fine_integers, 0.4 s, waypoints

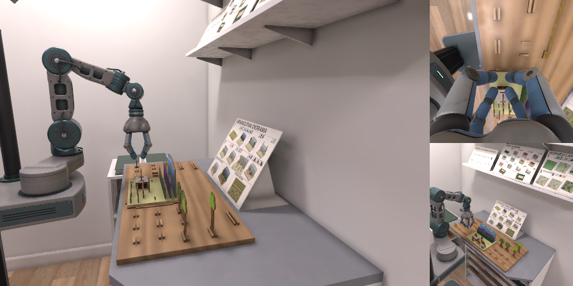R 388 95 129, -2 -12 -99, 59 -81 8, 28, tips 0 -24 157, 24 0 157, 0 24 157, -23 0 157. Base. Camera 200 -1030 410, 42 88 -20, 90 -43 1
38768,9531,12904,28882,9322,-836,2843,0,-2360,15723,2365,0,15712,0,2383,15749,-2346,0,15744,0,0,0

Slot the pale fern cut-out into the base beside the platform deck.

40637,25613,10517,27938,8960,-1580,2817,0,-2368,15720,2380,0,15708,0,2399,15746,-2361,0,15741,-3,0,-5
